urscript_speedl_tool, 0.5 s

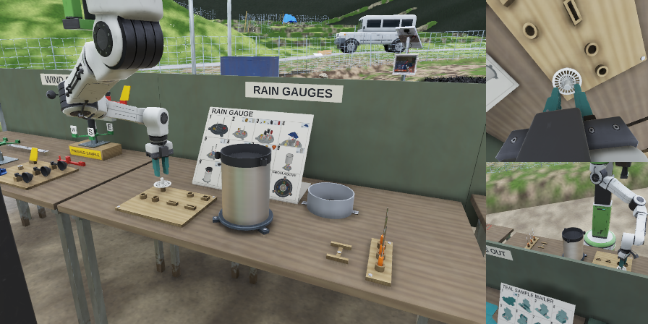R -331 463 1218, 0 100 0, -73 0 -68, 28. Base. Camera 548, 0 33 95, 100 0 0

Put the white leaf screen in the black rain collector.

speedl(in_tool([-0.002, -0.001, 0.055, 0.00, 0.00, 0.02]), a=5)
rq_move(227)
set_base([0.000, 0.000, 0.000])
